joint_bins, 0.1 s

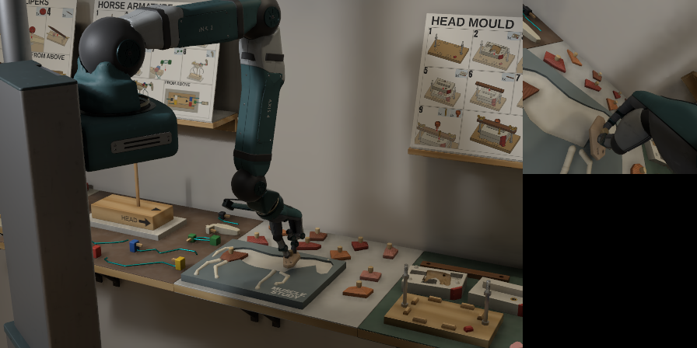R joints -9 79 112 -53 -7, 493 82 67, 11 -6 -99, 96 26 9, 2, tips 15 34 124, 16 58 125, 7 43 69. Torso joints 968. Camera -473 -1338 820, 50 80 -31, 84 -54 -2

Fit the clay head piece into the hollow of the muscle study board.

132 130 119 132 123 1 128 128 128 128 128 128 128 128 128 128
